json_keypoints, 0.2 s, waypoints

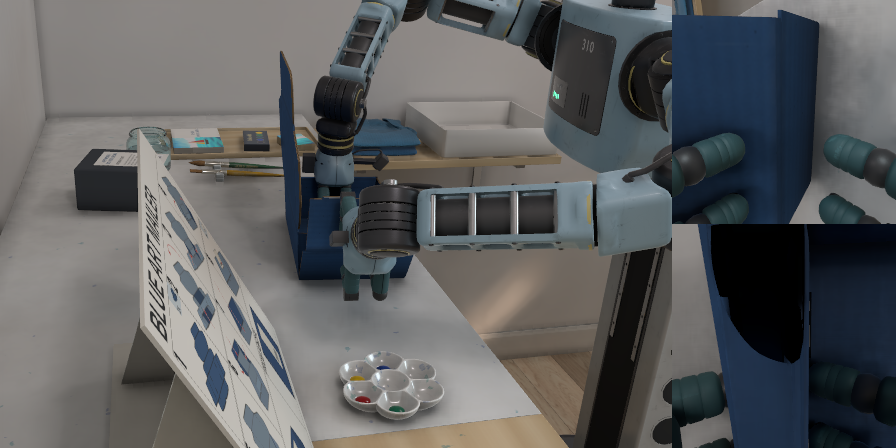R 474 -101 -5, 1 -13 -99, 0 99 -13, 8, tips 19 -6 109, 19 18 107, -19 19 107, -19 -4 108. L 471 197 70, 0 -84 -54, -1 54 -84, 37, tips 19 27 111, 19 -27 112, -19 -27 111, -19 27 111. Base. Camera 623 1107 486, -12 -92 -38, -99 11 5
{"right": {"points": [473.4, -85.2, 114.5, 474.4, -114.5, -2.7, 474.4, -87.2, -6.3], "thumb": [18.6, -5.5, 108.8], "index": [18.6, 18.2, 106.7], "middle": [-18.6, 19.1, 106.9], "ring": [-18.6, -3.9, 108.1]}, "left": {"points": [470.4, 297.6, 134.8, 470.7, 212.0, 45.9, 471.3, 181.1, 94.2], "thumb": [18.9, 26.7, 111.0], "index": [18.6, -26.8, 111.6], "middle": [-18.6, -26.9, 111.5], "ring": [-18.6, 26.9, 111.2]}, "base": [0.0, 0.0, 0.000]}

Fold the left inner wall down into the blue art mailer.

{"right": {"points": [473.5, -83.2, 98.9, 473.8, -116.1, -17.3, 473.7, -89.6, -21.6], "thumb": [18.6, -5.4, 108.8], "index": [18.6, 18.0, 107.7], "middle": [-18.6, 18.6, 107.6], "ring": [-18.6, -2.9, 107.6]}, "left": {"points": [472.5, 255.0, 150.3, 472.5, 174.4, 56.8, 473.2, 140.8, 103.5], "thumb": [18.5, 26.9, 111.3], "index": [18.6, -27.4, 112.2], "middle": [-18.6, -27.1, 111.7], "ring": [-18.6, 27.6, 111.4]}}
